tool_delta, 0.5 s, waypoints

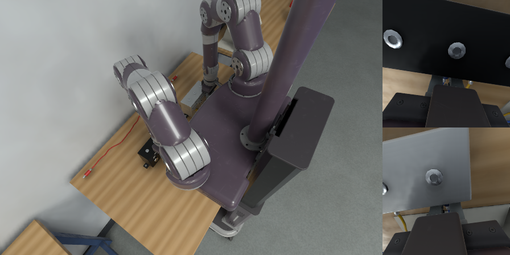R 47 918 744, 0 100 0, 56 0 83, 16. L -178 918 407, 1 100 -2, 56 1 83, 16. Base. Camera 968, -6 86 51, 100 6 0

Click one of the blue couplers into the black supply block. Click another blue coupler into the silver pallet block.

R515500500500501499484 L516500499500501500484 B500500500
